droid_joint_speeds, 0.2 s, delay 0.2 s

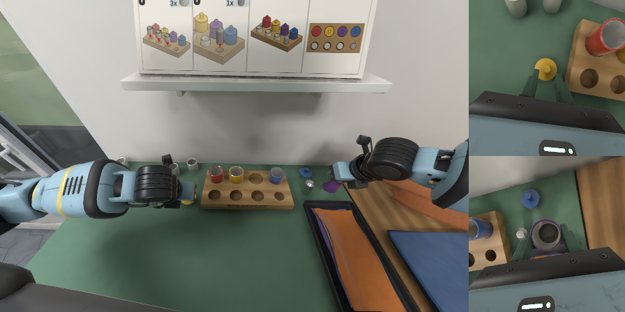R joints 124 55 -108 109 67 -60 55, 576 -274 97, 46 5 -89, 12 -99 0, 53. L joints 93 53 -81 130 -134 88 -97, 469 219 57, 46 5 -88, 11 -99 0, 32. Torso joints 415. Base. Head 8 42. Camera 193 12 508, 74 10 -67, 14 -99 0

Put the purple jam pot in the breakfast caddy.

[-0.02, -0.17, 0.08, 0.20, -0.09, -0.18, 0.36, 0.58, 0.00, 0.00, 0.00, 0.00, 0.00, 0.00, 0.00, 0.71, 0.001, 0.000, 0.000, 0.00, 0.00, 0.00]
